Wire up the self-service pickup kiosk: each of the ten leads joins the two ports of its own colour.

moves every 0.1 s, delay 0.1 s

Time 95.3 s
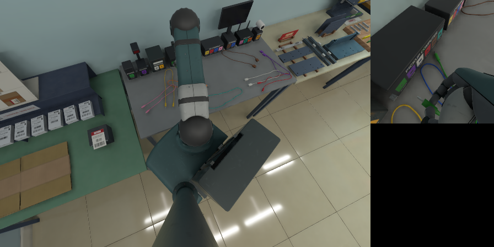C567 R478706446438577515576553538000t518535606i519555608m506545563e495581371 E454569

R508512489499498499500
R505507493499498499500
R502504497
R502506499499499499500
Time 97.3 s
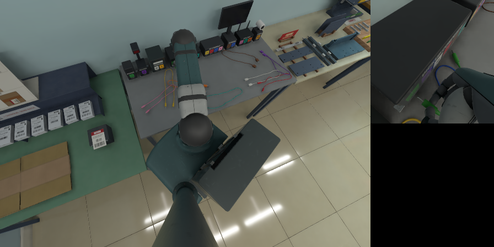C567 R476720457440580507574552542000t518535606i519555608m506545563e494601376 E454569

hold
hold
R500500501498501500500
R499500501496501500500
R499500501495501500500
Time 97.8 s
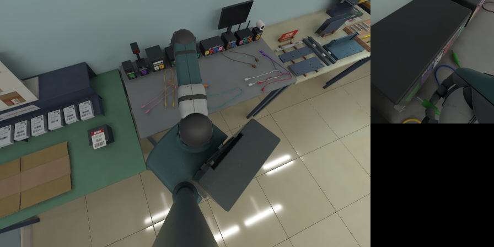C567 R476720457440580507574553541000t518535606i519555608m506545563e494602376 E454569

R499499501496500500500
R500499502496500500500
R500500501495501500500
R500500501495501500500
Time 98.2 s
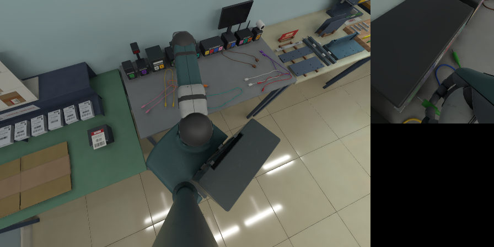C567 R475720458440580502575555538000t518535606i519555608m506545563e494604376 E454569

R499500502496501500500
R499500502
R499500502499500500500
R499499503
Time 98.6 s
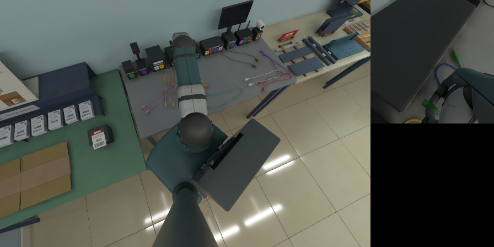C567 R475720458440580499575557533000t518535606i519555608m506545563e494608376 E454569

R499499504
R499499503
hold
R499501500
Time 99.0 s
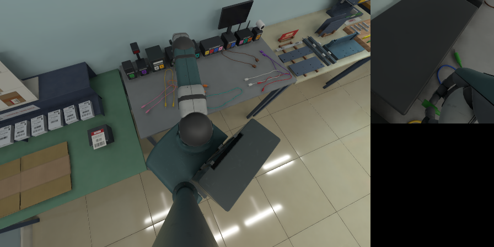C567 R475719459440580498575557533000t518535606i519555608m506545563e494609376 E454569

R500502500
R500502501
R499500502
R499499503
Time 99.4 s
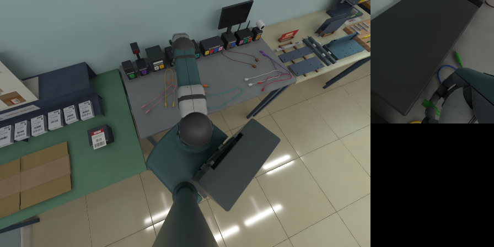C567 R475720460440580498575557533000t518535606i519555608m506545563e494610377 E454569

R499499503
hold
R499500501t501506498i502492495
Rt501505498i501493495
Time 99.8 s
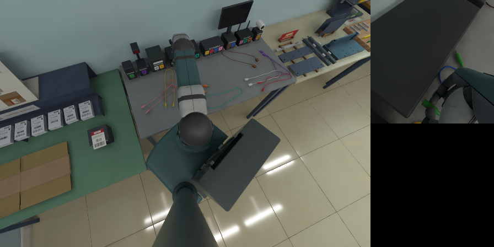C567 R474720461440580498575557533000t517535606i519555608m506545563e493611377 E454569

hold
hold
hold
hold
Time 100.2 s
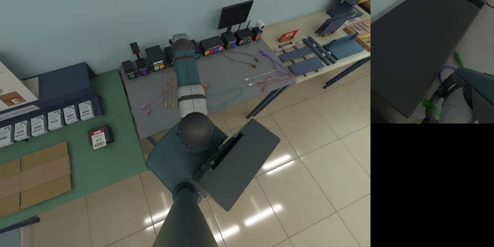C567 R474720461440580498575557533000t518535606i519555608m506545563e493611377 E454569

hold
R500500501t501507497i502492495
hold
R499500503500499500500
R499499504t501509496i501490493
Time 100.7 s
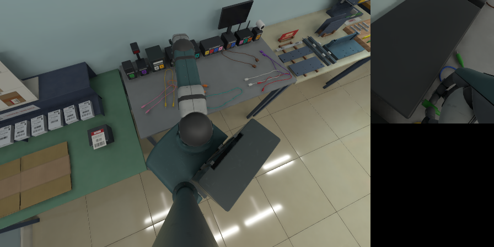C567 R474720461440580498575557533000t518535606i520555608m506545563e493611377 E454569

R498499505t502511495i502488492
R498499506t502513494i501487491
R497499507t503514493i502485490
R497500508t503516492i503484489
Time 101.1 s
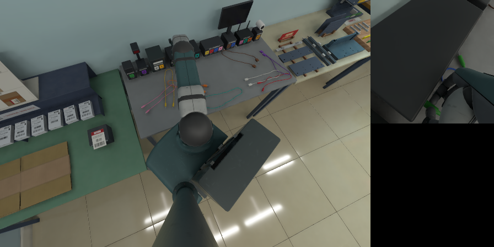C567 R474720463441580498575557534000t517535606i519555608m506545563e493614377 E454569

R497500508t504517491i503483488
R497500508i503484488
hold
hold
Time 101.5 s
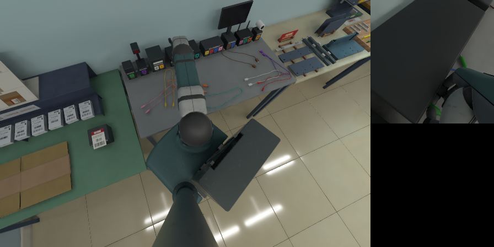C567 R473720464440580498575557534000t516535606i519555608m506545563e493617377 E454569

hold
R499500502t505516492i503485489
R500500499t504511494i503488492
R501500499t501504499i501496498
Rt499499500i500501500
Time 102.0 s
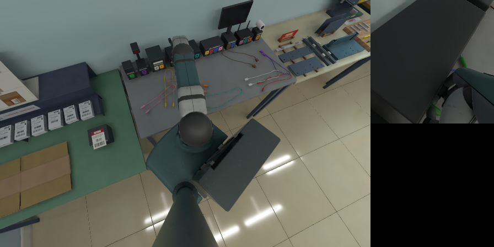C567 R473720464440580498575557534000t516535606i519555608m506545563e493616377 E454569

Rt499497500i500503500
Rt499495500i499505500
Rt501494500i499508499m500499505
Ri499505500m500499506
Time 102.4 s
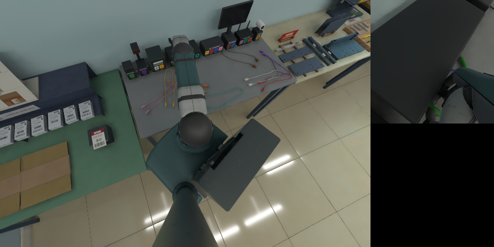C567 R473720464441580498575557534005t515532606i519558608m506545563e493616376 E454569

Rt502501500m500500506
R500500498m500500506
R503500487m500500505
R505500477m500499503
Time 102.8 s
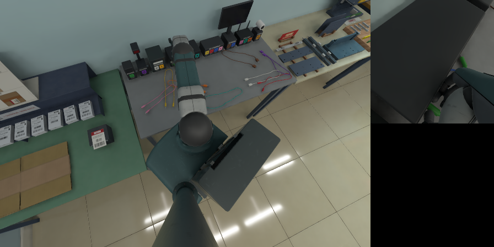C567 R473720463441580498575557534009t517530606i518563608m506544570e493615376 E454569

R505499480m500500502
hold
hold
Rt500504501i501495500
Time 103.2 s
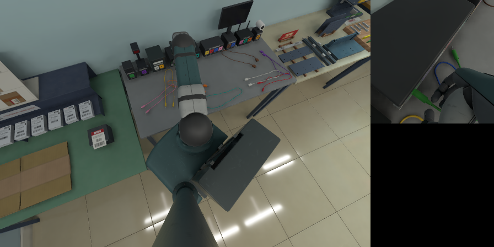C567 R475720457441580498575556534007t517531606i518563608m506543573e494606377 E454569

hold
Rt500504500i501494500
Ri500494500
Rt500502500i500494500
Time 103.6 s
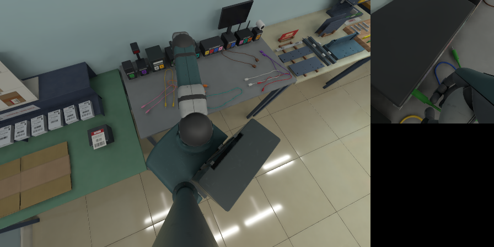C567 R475720457441580498575557534001t517535607i519558608m506544574e494606376 E454569

Rt500502500i500497499
Rt500499499i500497498
Rt500503497i501494496m500500498
Rt501505497i502493496m500500497
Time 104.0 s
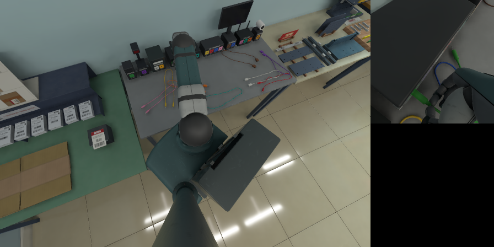C567 R475720457441580498575557534000t517536606i519554608m506544574e493606376 E454569

Rt501503498i501494497m500500497
Rt501503499m500500497
Rt500504498i500494497m500500497
Rt500505498i501493497m500500497
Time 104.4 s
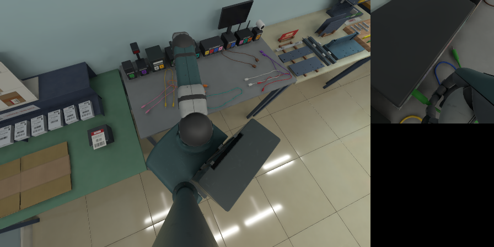C567 R475720457441580498575557534000t518537605i519553607m507544570e493606376 E454569

Rt501507497i502492496m500500497
Rt501508496i502491495m500500497
Rt501510495i502489493m500500497
R499499501i501488493m500500497
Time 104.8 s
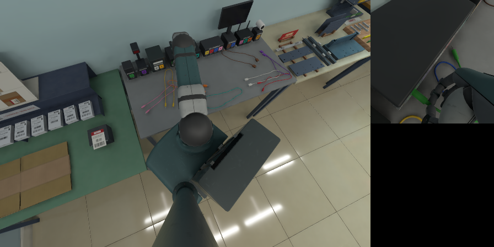C567 R475720456441580498575557534000t518538605i521553608m507544566e493606376 E454569

R499499502m500501498
R499499503
R498499504500500500500m500501499
R497499505
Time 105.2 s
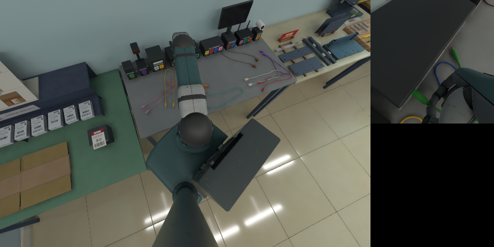C567 R475720457441580498575557534000t517538605i519552608m507544563e493607376 E454569

R497499507
R496499509t502510495
R496499510
R495499510
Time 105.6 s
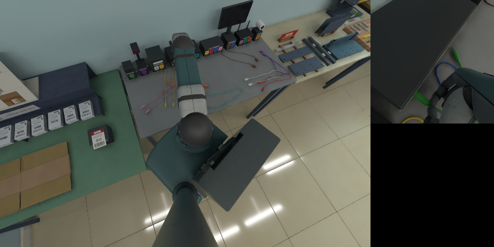C567 R474720458440580497575557533000t515538605i519552608m507545563e493608377 E454569

R495499510
R494499508
R494498507501499500500
R496499508
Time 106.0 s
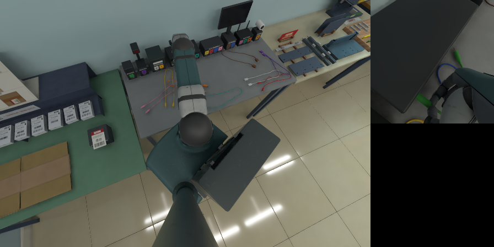C567 R474720459440580498575557533000t515538605i519553609m507545563e493610377 E454569

R498499509
hold
R496499508
R495499508
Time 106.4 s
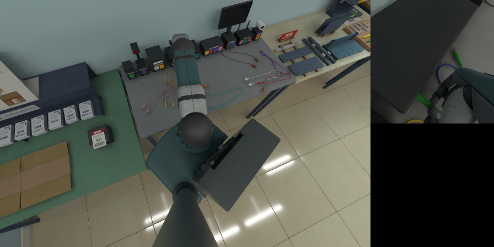C567 R474720460440580498575557533000t515538605i519553609m507545563e493610377 E454569

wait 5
R495498509
hold
R494498510
R494498511
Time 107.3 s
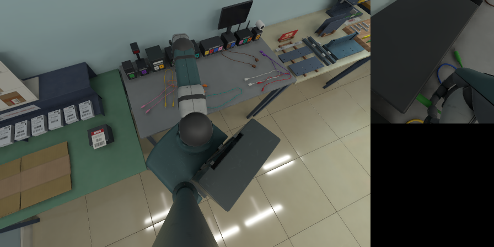C567 R474720460440580498575557533000t515539605i519553609m507545563e493610377 E454569

hold
R494498512
hold
R492498511
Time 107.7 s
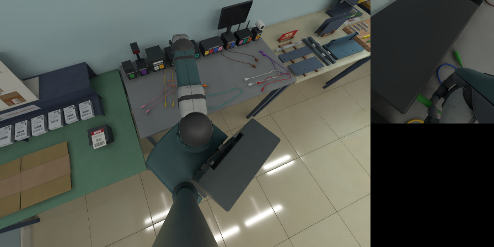C567 R474720460440580498575557533000t515539605i519554609m507545563e493611378 E454569

R492499511501498500500
R494498512
R497498513501499500500
R496498513
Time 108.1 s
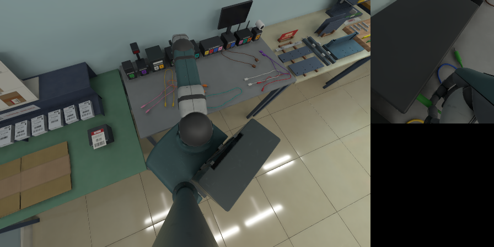C567 R474720460440580497575557533000t515539605i519554609m507545563e493611378 E454569

R494499512
R493499509
hold
hold
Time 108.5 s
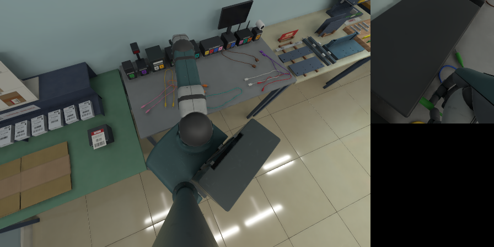C567 R474720461440580498575557533000t510538604i518554610m507545563e493612377 E454569

R496499503
R498499499t507511496i503486491
R498499499t507507497i502491493m500499502
Rt505499500i500501497m500499506
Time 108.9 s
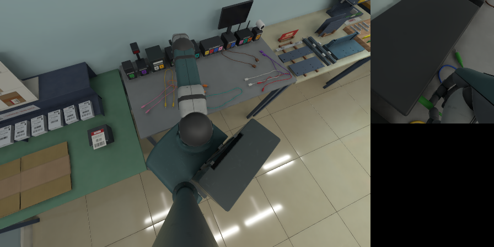C567 R474720460440580498575557533000t512538605i518555610m507545563e493610376 E454569

Rt504493501i499508498m500497509
Rt504492502i499508499m500500504
Rt503493502i499507499m500499504
Rt502497501i500503500m500500502
